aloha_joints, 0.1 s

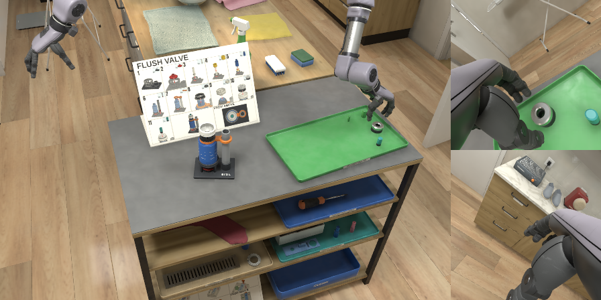R joints 44 -7 53 154 67 -143, 704 -141 1158, 0 0 -100, 87 -50 0, 96, tips 15 -12 123, 26 105 124, 5 106 125, -16 106 122, -40 102 103. L joints -40 38 69 27 -65 152, -61 639 928, 0 -1 -100, 92 -40 0, 55, tips 15 -12 125, 24 -82 126, 5 -82 125, -11 -40 66, -27 -38 59. Torso joints 772. Base. Camera 1226 1050 1916, -55 -48 -68, -66 75 0
[-0.704, 0.670, 1.198, 0.476, -1.135, 2.655, 0.57, 0.015, -0.012, 0.125, 0.024, -0.082, 0.126, 0.005, -0.082, 0.125, -0.011, -0.040, 0.066, -0.027, -0.038, 0.059, 0.764, -0.114, 0.928, 2.684, 1.164, -2.495, 1.00, 0.015, -0.012, 0.123, 0.026, 0.105, 0.124, 0.005, 0.106, 0.125, -0.016, 0.106, 0.122, -0.040, 0.102, 0.103, 0.772, 0.000, 0.000, 0.000]

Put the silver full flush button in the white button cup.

[-0.689, 0.656, 1.154, 0.463, -1.113, 2.635, 0.57, 0.015, -0.012, 0.125, 0.024, -0.081, 0.126, 0.005, -0.082, 0.125, -0.011, -0.040, 0.066, -0.027, -0.038, 0.059, 0.764, -0.114, 0.927, 2.684, 1.164, -2.495, 1.00, 0.015, -0.012, 0.123, 0.026, 0.105, 0.124, 0.005, 0.106, 0.125, -0.016, 0.106, 0.122, -0.040, 0.102, 0.103, 0.772, 0.000, 0.000, 0.000]
